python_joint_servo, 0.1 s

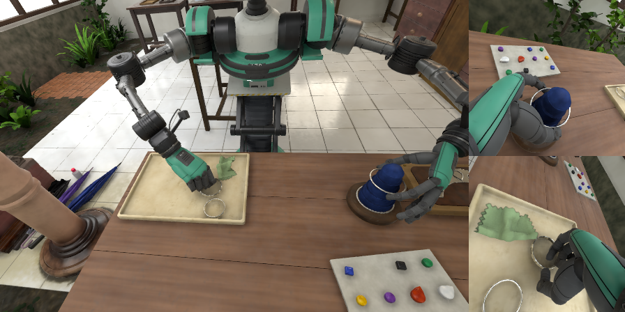R joints 93 52 -86 92 103 -54 -33, 575 -149 15, 0 0 -100, 41 91 0, 7, tips 17 31 106, 18 63 108, 7 44 74, -10 40 66, -22 39 59. L joints 68 70 -54 77 128 -56 10, 600 322 91, -11 -82 -56, -99 3 15, 85, tips 14 -10 125, 21 -90 125, 4 -130 119, -16 -133 109, -31 -104 103. Torso joints 163. Base. Camera 951 39 515, -70 -14 -70, -11 99 -9
right.servo_j([1.623, 0.914, -1.502, 1.603, 1.792, -0.936, -0.584])
right.gripper.move(0.007)
right.move_thumb(0.017, 0.031, 0.106)
right.move_index(0.018, 0.063, 0.108)
right.move_middle(0.007, 0.044, 0.074)
right.move_ring(-0.010, 0.040, 0.066)
right.move_little(-0.022, 0.039, 0.059)
left.servo_j([1.181, 1.215, -0.942, 1.349, 2.238, -0.977, 0.166])
left.gripper.move(0.085)
left.move_thumb(0.014, -0.010, 0.125)
left.move_index(0.021, -0.090, 0.125)
left.move_middle(0.004, -0.130, 0.119)
left.move_ring(-0.016, -0.133, 0.109)
left.move_little(-0.031, -0.104, 0.103)
torso.move(0.163)
base.move(0.000, 0.000, 0.000)

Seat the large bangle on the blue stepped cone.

right.servo_j([1.614, 0.913, -1.502, 1.598, 1.791, -0.930, -0.591])
right.gripper.move(0.006)
right.move_index(0.018, 0.062, 0.108)
right.move_middle(0.006, 0.043, 0.074)
right.move_little(-0.021, 0.039, 0.060)
left.servo_j([1.148, 1.203, -0.937, 1.327, 2.260, -0.972, 0.130])
left.gripper.move(0.070)
left.move_thumb(0.016, -0.020, 0.124)
left.move_index(0.020, -0.082, 0.125)
left.move_middle(0.004, -0.129, 0.119)
left.move_little(-0.031, -0.105, 0.101)
